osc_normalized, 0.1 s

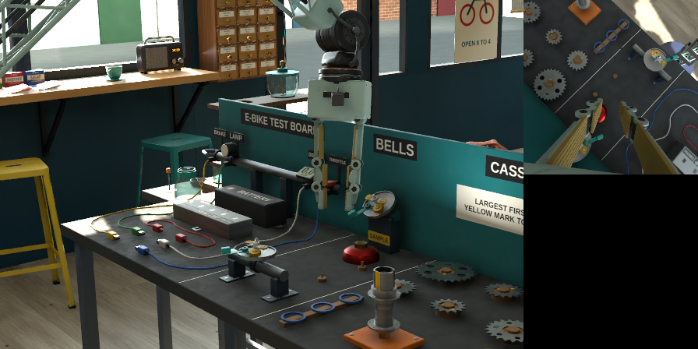R 825 -251 144, -14 -10 -98, -60 80 1, 43. Camera -331 -1554 616, 58 78 -23, 80 -60 -3

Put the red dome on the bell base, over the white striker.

[0.091, -0.015, -0.050, 0.022, -0.051, -0.097, 0.51]
